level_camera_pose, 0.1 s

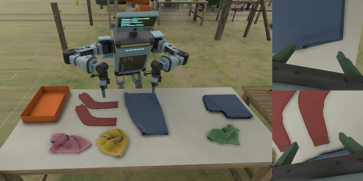R -235 795 1088, 0 100 -1, -3 1 100, 110. L 162 798 1139, 1 100 0, 31 0 95, 110. Base. Camera 931, 1 58 81, 100 -1 0
R441699522500600499497501600110 L540700535501600500531500595110 B500500500

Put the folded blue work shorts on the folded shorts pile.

R441699522500600499496501600110 B500529467
